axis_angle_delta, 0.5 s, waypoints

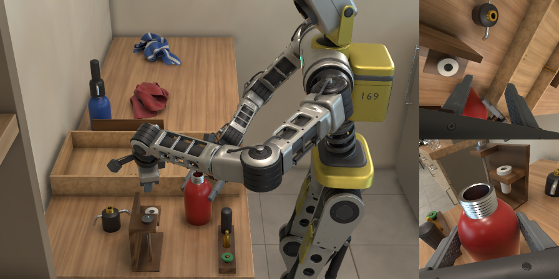R 383 175 94, 40 84 -36, 90 -43 0, 79. L 511 255 189, 14 -47 -87, 26 -83 49, 50. Base. Camera 241 1470 1070, 7 -85 -52, -100 -9 0

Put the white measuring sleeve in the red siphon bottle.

right position: 0.0 0.0 0.1; rotation: -0.16 0.10 -0.98 0.2; gripper: 6.9
left position: -1.5 3.5 -5.1; rotation: 0.91 0.16 -0.39 31.6
base: 0.0 0.0 0.0
